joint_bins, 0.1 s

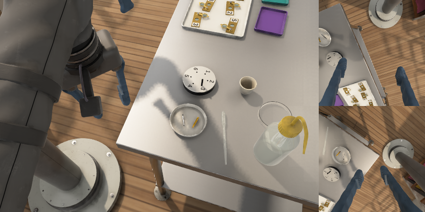R joints 91 37 -74 113 -128 126 -83, 459 -114 222, 3 7 -100, -90 -42 -6, 44. L joints 98 41 -74 113 -129 139 -117, 443 171 268, 0 3 -100, -66 76 2, 124. Camera 579 -375 640, -5 51 -86, 100 -1 -6

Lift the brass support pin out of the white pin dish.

119 127 134 124 120 129 163 28 124 121 126 118 122 125 149 255
